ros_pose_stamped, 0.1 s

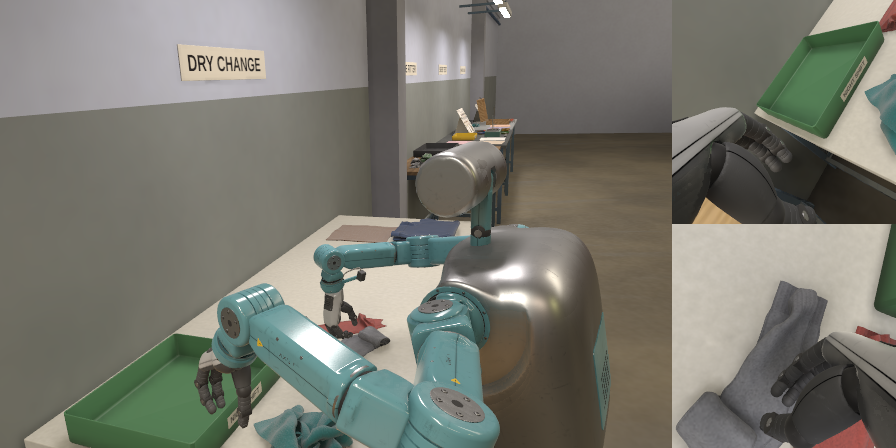R 501 -195 874, -19 -65 -74, 20 71 -67, 19, tips 15 31 124, 21 64 125, 4 65 125. L 348 450 1060, -1 0 -100, -98 21 1, 50, tips 15 -15 125, 21 -79 125, 4 -79 125. Base. Camera -170 957 1539, 50 -82 -26, -86 -51 -5
right_pose: {position: {x: 0.5014, y: -0.1949, z: 0.8740}, orientation: {x: -0.128, y: -0.924, z: 0.358, w: 0.052}}
right_gripper: {position: 0.0188}
right_thumb: {thumb_x: 0.0154, thumb_y: 0.0307, thumb_z: 0.1240}
right_index: {index_x: 0.0211, index_y: 0.0642, index_z: 0.1251}
right_middle: {middle_x: 0.0039, middle_y: 0.0649, middle_z: 0.1251}
left_pose: {position: {x: 0.3479, y: 0.4503, z: 1.0599}, orientation: {x: 0.629, y: -0.777, z: -0.002, w: 0.005}}
left_gripper: {position: 0.0498}
left_thumb: {thumb_x: 0.0147, thumb_y: -0.0145, thumb_z: 0.1247}
left_index: {index_x: 0.0209, index_y: -0.0792, index_z: 0.1252}
left_middle: {middle_x: 0.0042, middle_y: -0.0794, middle_z: 0.1253}
base: {forward: 0.0000, left: 0.0000, turn_left: 0.000}

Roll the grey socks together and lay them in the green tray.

right_pose: {position: {x: 0.5015, y: -0.1961, z: 0.8815}, orientation: {x: -0.129, y: -0.948, z: 0.286, w: 0.047}}
right_gripper: {position: 0.0218}
right_thumb: {thumb_x: 0.0155, thumb_y: 0.0285, thumb_z: 0.1243}
right_index: {index_x: 0.0211, index_y: 0.0654, index_z: 0.1253}
right_middle: {middle_x: 0.0039, middle_y: 0.0657, middle_z: 0.1253}
left_pose: {position: {x: 0.3479, y: 0.4505, z: 1.0602}, orientation: {x: 0.630, y: -0.777, z: -0.002, w: 0.004}}
left_gripper: {position: 0.0500}
left_index: {index_x: 0.0210, index_y: -0.0794, index_z: 0.1252}
left_middle: {middle_x: 0.0041, middle_y: -0.0791, middle_z: 0.1256}
base: {forward: 0.0001, left: -0.0002, turn_left: 0.000}
